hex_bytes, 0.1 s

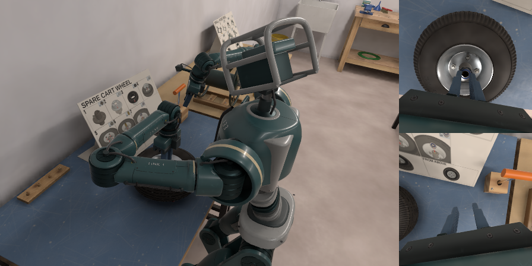R 7 651 1194, -27 95 15, 8 -14 99, 32. L -49 731 880, 0 100 0, 45 0 89, 18. Base. Camera 844, 6 56 83, 100 -10 0

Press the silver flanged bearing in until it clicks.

800800800800800800B46800800816800800800D5C800800800
